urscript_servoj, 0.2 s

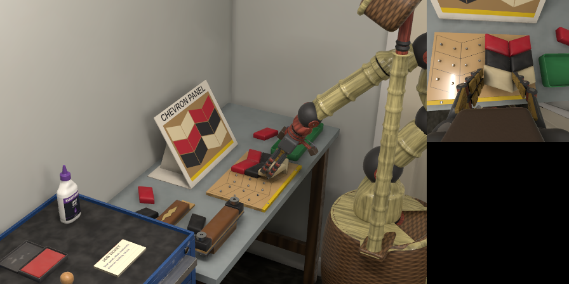R joints -19 -36 37 131 -34 24 42, 400 57 66, 49 -8 -87, 6 -99 12, 73. Torso joints 22. Camera -486 1854 1268, 47 -74 -49, -85 -53 0
servoj([-0.3237, -0.6351, 0.6526, 2.2944, -0.5967, 0.4245, 0.7342])
rq_move(114)
set_torso([0.022])

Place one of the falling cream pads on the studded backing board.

servoj([-0.3299, -0.6435, 0.6706, 2.2844, -0.6118, 0.4385, 0.7464])
rq_move(136)
